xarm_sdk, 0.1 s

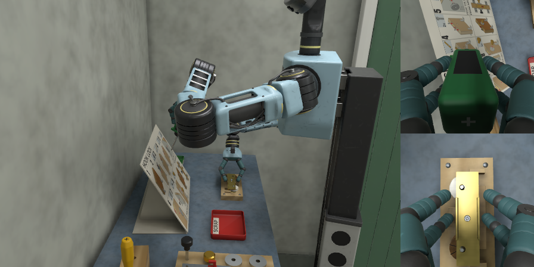R 313 -152 55, -13 50 -86, 97 25 0, 40, tips 19 -28 131, 19 28 131, -19 28 131, -19 -28 131. L 452 59 360, 41 -28 -87, -90 -2 -42, 35, tips 19 26 130, 19 -26 130, -19 -25 130, -19 24 130. Base. Camera 47 1083 706, 30 -89 -33, -95 -32 1
right.set_servo_cartesian([313.0, -152.0, 55.2, -179.9, -31.1, 104.4])
right.set_gripper_position(305)
right.move_thumb(18.6, -28.0, 130.7)
right.move_index(18.6, 28.3, 130.9)
right.move_middle(-18.6, 28.4, 130.8)
right.move_ring(-18.6, -28.0, 130.7)
left.set_servo_cartesian([452.1, 59.3, 360.0, -153.8, -15.4, -96.1])
left.set_gripper_position(268)
left.move_thumb(18.6, 25.5, 130.4)
left.move_index(18.6, -25.9, 130.4)
left.move_middle(-18.6, -24.8, 130.3)
left.move_ring(-18.6, 24.4, 130.4)
base.move(0.0, 0.0, 0.0)

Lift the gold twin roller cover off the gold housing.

right.set_servo_cartesian([312.9, -152.2, 55.1, -180.0, -31.0, 104.4])
right.set_gripper_position(275)
right.move_thumb(18.6, -25.0, 130.7)
right.move_index(18.6, 25.4, 130.9)
right.move_middle(-18.6, 25.4, 130.8)
right.move_ring(-18.6, -25.0, 130.7)
left.set_servo_cartesian([451.6, 59.4, 360.9, -153.8, -15.5, -96.2])
left.set_gripper_position(153)
left.move_thumb(17.9, 3.0, 123.0)
left.move_index(20.6, 11.9, 111.4)
left.move_middle(-16.6, 11.0, 112.3)
left.move_ring(-16.6, -10.9, 113.3)
